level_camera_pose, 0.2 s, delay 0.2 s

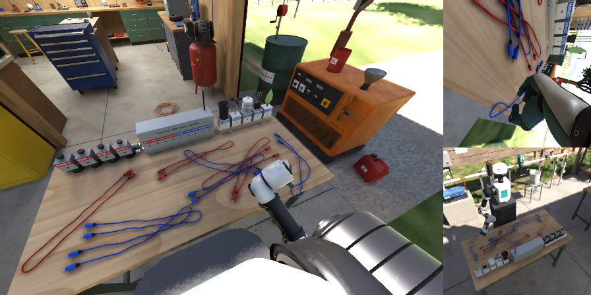R 282 577 322, 71 70 -8, -17 28 94, 10, tips 17 29 106, 17 65 108, 6 43 74, -10 41 66, -21 39 60. Base. Head -22 48. Camera 635, 0 75 66, 100 0 0
R570644330571570492483528594010t500500500i500500500m500500500r500500500l500500500 B500500500 E500500

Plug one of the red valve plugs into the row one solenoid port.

R570644331571570492483528594010t500499501m500501500r500500499
